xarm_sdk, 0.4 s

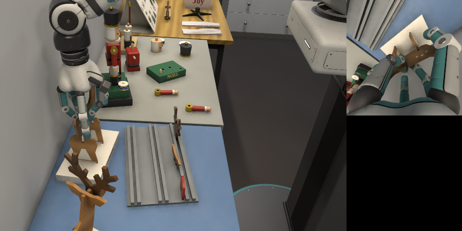R 689 263 138, -8 -1 -100, 100 -4 -8, 5, tips 0 -5 146, 70 -23 147, 6 11 144, -7 11 144, -70 -23 147. Base. Camera 454 952 637, 3 -82 -57, -100 -8 6
arm.set_servo_cartesian([689.1, 262.9, 138.4, -175.4, 0.6, 87.6])
arm.set_gripper_position(25)
arm.move_thumb(0.0, -5.3, 145.6)
arm.move_index(69.9, -22.5, 147.0)
arm.move_middle(6.4, 11.0, 144.2)
arm.move_ring(-6.9, 11.1, 144.1)
arm.move_little(-69.9, -22.5, 147.0)
base.move(0.0, 0.0, 0.0)

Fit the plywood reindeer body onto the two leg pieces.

arm.set_servo_cartesian([689.0, 263.1, 128.2, -175.3, 1.2, 87.8])
arm.set_gripper_position(0)
arm.move_thumb(0.0, 11.3, 134.5)
arm.move_index(70.1, -23.0, 147.2)
arm.move_middle(0.0, 0.1, 136.0)
arm.move_ring(-0.4, 0.2, 136.0)
arm.move_little(-70.1, -22.9, 147.2)
